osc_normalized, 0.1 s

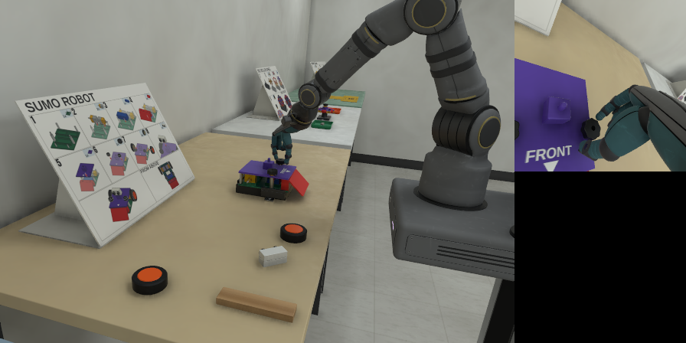R 472 -114 85, -3 1 -100, 76 -65 -3, 22, tips 13 15 105, 13 63 105, 6 37 61. Base. Camera 263 868 378, 26 -91 -32, -96 -29 5

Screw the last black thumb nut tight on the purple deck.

[-0.002, -0.001, -0.001, 0.001, 0.006, 0.112, 0.44, 0.000, 0.000, 0.000, 0.000, 0.000, 0.000, 0.000, 0.000, 0.000, 0.000, 0.000, 0.000]
